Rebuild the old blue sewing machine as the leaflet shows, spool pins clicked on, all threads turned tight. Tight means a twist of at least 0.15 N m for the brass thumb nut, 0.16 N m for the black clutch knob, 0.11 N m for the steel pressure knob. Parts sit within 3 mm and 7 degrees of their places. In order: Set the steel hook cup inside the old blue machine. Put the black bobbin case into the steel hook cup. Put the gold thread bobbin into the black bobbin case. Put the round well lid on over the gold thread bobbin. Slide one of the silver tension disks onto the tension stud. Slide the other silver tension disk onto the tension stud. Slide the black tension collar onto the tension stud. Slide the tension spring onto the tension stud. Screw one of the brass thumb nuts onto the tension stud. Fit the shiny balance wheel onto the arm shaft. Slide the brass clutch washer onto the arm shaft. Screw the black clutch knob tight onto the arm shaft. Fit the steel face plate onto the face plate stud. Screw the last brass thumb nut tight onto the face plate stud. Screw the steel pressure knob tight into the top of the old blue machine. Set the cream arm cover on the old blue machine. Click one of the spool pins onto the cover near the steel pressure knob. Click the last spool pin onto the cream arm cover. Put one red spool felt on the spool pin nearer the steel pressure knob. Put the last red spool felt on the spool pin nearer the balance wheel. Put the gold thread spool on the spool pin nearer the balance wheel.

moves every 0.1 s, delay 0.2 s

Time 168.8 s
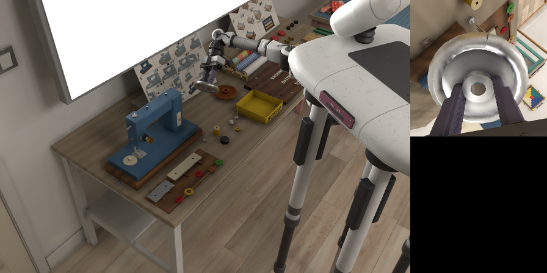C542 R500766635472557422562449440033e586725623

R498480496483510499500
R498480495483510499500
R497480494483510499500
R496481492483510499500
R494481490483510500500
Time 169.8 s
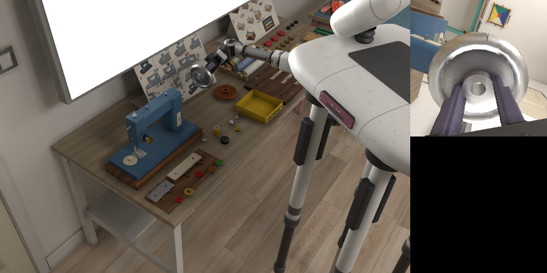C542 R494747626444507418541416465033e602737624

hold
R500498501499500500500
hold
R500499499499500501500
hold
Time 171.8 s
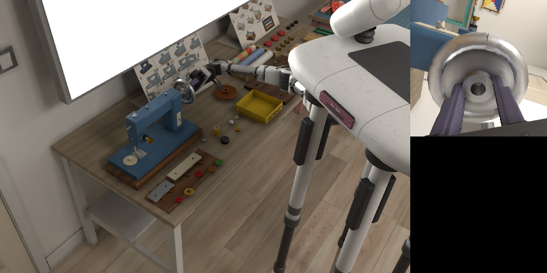C542 R476762620440499420540413471033e588748620

R500499500499501501500
hold
hold
R495498493
R490498486
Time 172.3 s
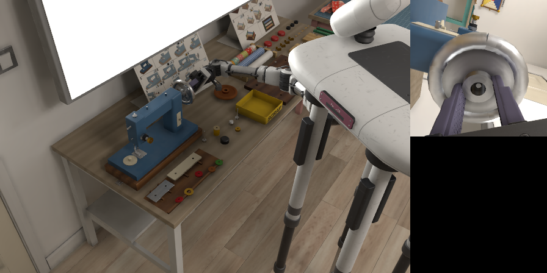C542 R476762619440499420540413471033e588748619

R489498485
R493498489
R497498495
hold
R499498498
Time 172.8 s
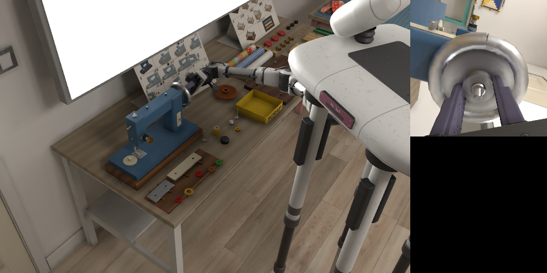C542 R472762614439499420540413471033e587749619

hold
R499499498500499500511
hold
hold
hold
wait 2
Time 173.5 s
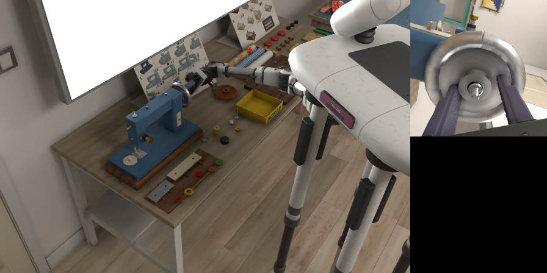C542 R472761614440499420540413471044e587749619

R504502505
R510502511
R521502516502499500500
R529502513504497501506
R530502499508493502500
R528503482512489502500
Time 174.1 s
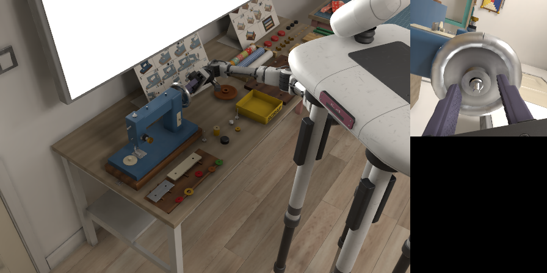C542 R477762618441500420541414470044e589748620

R525503474514487503500
R523504474514487504500
R521505474514487504500
R519505474514488504500
R518505474515489505500
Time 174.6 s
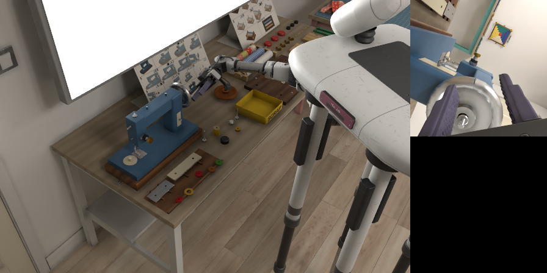C542 R491764610456515412551423462050e598744622

R517504475515489505500
R517504474515489505500
R516505474515489505500
R516506473515490505500
R515505473515490505500
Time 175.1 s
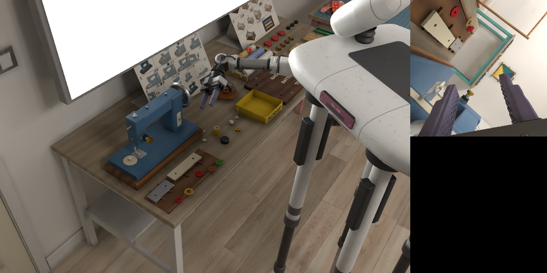C542 R501766596472536411566440455050e604738624

R513505471515490505500
R511506469515490505500
R509507467516490504500e498486501
R506507466516489504500e492484502
R501508464515489504500
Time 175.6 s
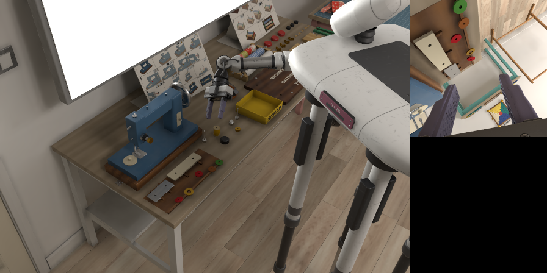C542 R509770580483558421580461454050e609729625

R497509462514489504500
R492508462515489503500
R489510462515489503500
R485510463514488503500
R482510464514488503500
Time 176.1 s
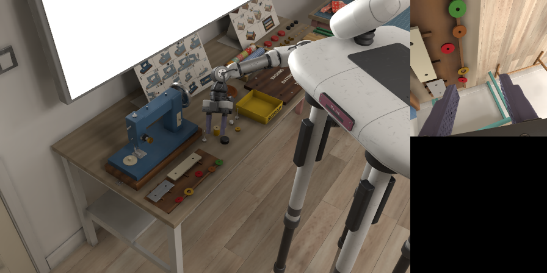C542 R509774561493578438590479463050e598719625

R479510465514488503500e443483484
R477510466514488503500e443485480
R476510466514488503500e442485474
R476511466514488502500e442487468
R475511466514488502500
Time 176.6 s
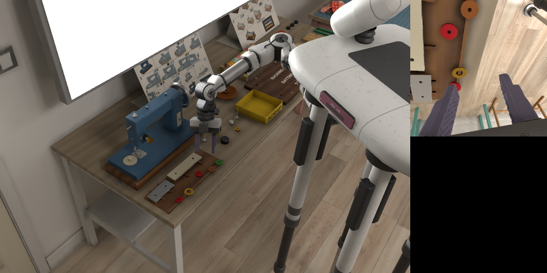C542 R499780541500592460598491481050e570709618

R476512467514488503500
R481518474515488503500
R486524482515488503500
R492529491512490502500
R496529497510492502500
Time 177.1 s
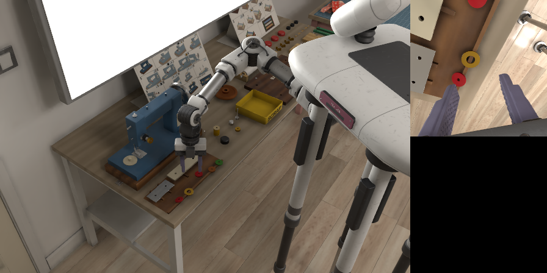C542 R486787524502599486600498502050e541703598

R498518500
R500506500502499501500
R500500501
hold
R500502500
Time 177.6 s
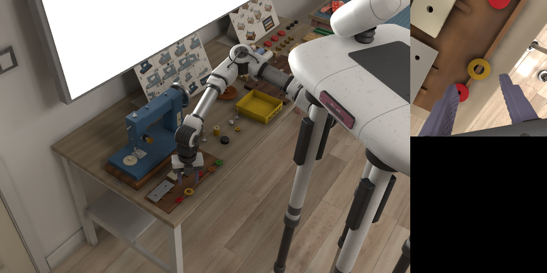C542 R484798522500600501599500514050e533705589

R500512500499503500500
R500523500498507501500
R500527501498507501500
R500524500499504501500
R500518500
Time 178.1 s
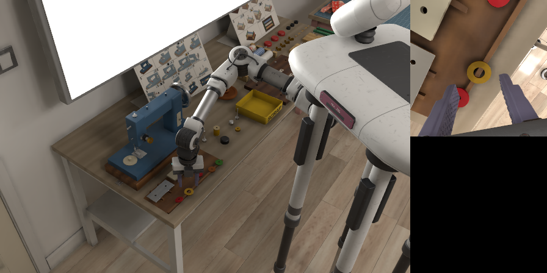C542 R484803522500600500600500509050e532708589

R500513500
hold
R500502500
hold
R501500499500500500495
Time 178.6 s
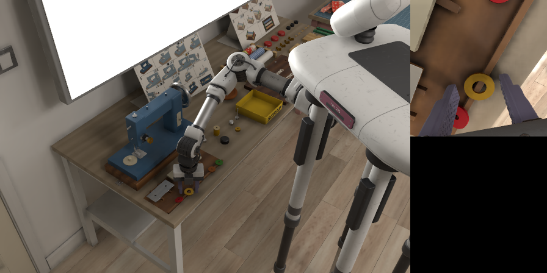C542 R484812522499600499600501505050e531713589

hold
R500500500
hold
hold
R500500500500500500495
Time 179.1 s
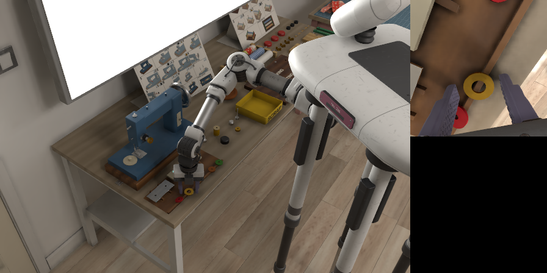C542 R484812522499600499600501505046e531713589

hold
R500500500500500500495
hold
R500500500500500500495
hold
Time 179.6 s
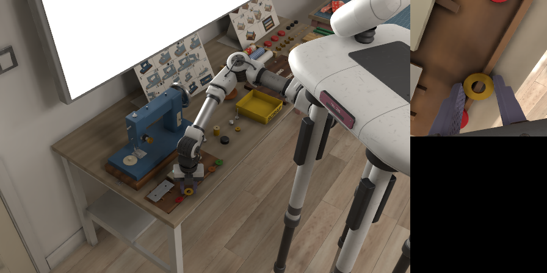C542 R484812522499600499600501505036e531713589

R500500500500500500495
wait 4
R500501500
hold
hold
R500492500
R502484502499500500500
R508477512495500503500
R515476524491500507500
R521479533487500509500
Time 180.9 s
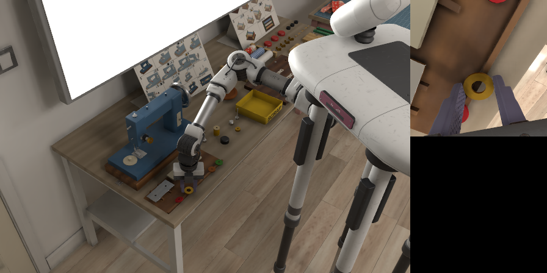C542 R484809522499600499600501505035e532711590

R523483537485500510500
R524486539483501510500
R524486539483501510500
R524485540483501509500
R523484541483502508500
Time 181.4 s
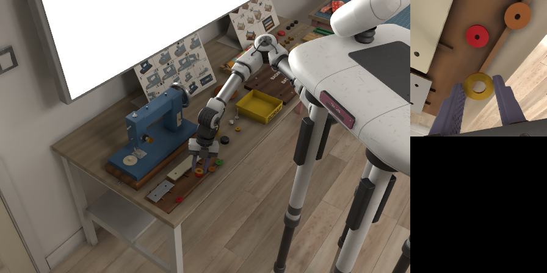C542 R495798539483595476598518502035e563708614

R520483543482502508500
R518483545482502507500e578542504
R513482547482502507500
R508481548482502507500
R502480550482502506500
